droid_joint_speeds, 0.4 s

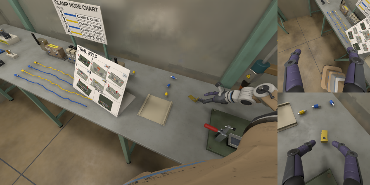R joints -16 50 21 60 -48 6 117, 332 -615 923, 68 10 -73, 15 -99 0, 45, tips 0 -31 146, 0 31 147. L joints 44 121 -10 140 -62 13 -115, 325 444 1352, 68 1 -73, 20 -96 17, 126, tips 0 75 146, 0 -74 147. Torso joints 691. Base. Head -28 50. Camera 80 -37 1556, 57 -30 -77, -47 -88 0

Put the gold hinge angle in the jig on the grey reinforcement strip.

[0.31, -0.01, -0.28, -0.38, 0.05, 0.11, -0.17, 0.64, 0.000, 0.000, 0.000, 0.000, 0.000, 0.000, 0.00, 0.00, 0.00, 0.00, 0.00, 0.00, 0.00, 0.00, 0.000, 0.000, 0.000, 0.000, 0.000, 0.000, 0.000, 0.000, 0.000, 0.000, 0.00, 0.00]
